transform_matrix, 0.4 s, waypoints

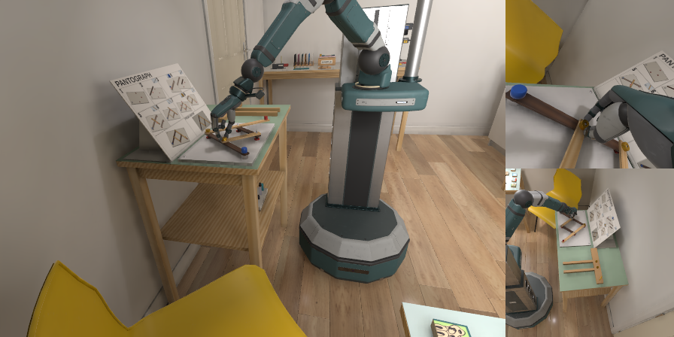R 456 -502 853, 4 -4 -100, 59 -80 6, 0, tips 5 38 123, 15 61 126, 7 44 70. Base. Camera 1284 -164 1174, -85 -25 -46, -25 97 -7
matrix: 0.804 0.593 0.041 0.456 0.594 -0.803 -0.044 -0.502 0.007 0.060 -0.998 0.853; gripper: 0.000; thumb: 0.005 0.038 0.123; index: 0.015 0.061 0.126; middle: 0.007 0.044 0.070
base: 0.000 0.000 0.000

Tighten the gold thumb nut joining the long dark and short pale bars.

matrix: 0.799 0.601 0.034 0.457 0.602 -0.797 -0.051 -0.502 -0.003 0.061 -0.998 0.853; gripper: 0.006; thumb: 0.001 0.035 0.123; index: 0.022 0.064 0.126
base: 0.000 0.000 0.001
